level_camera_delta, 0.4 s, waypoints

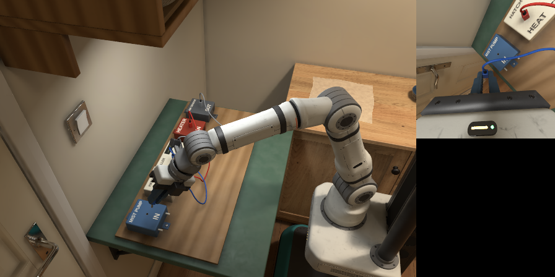R -172 820 598, -59 80 -10, 73 59 36, 12. Camera 990, -2 70 71, 100 3 0

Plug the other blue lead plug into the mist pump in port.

R476500516527479507488
